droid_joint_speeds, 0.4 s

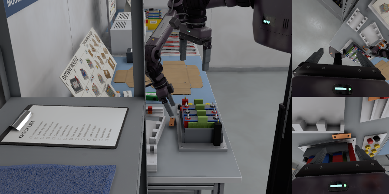R joints 68 55 -105 78 -67 15 -30, 380 -322 91, -32 25 -91, -62 -79 0, 94. L joints 121 5 -112 79 -78 34 161, 513 -6 438, 0 0 -100, 0 -100 0, 110. Torso joints 916. Base. Camera 1206 871 829, -45 -78 -42, -86 51 -2

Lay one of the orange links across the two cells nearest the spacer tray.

[-0.08, -0.22, -0.07, -0.49, -0.08, 0.34, -0.22, 0.15, 0.00, 0.00, 0.01, 0.01, 0.00, 0.00, 0.01, 0.00, 0.000, 0.000, 0.000, 0.000]
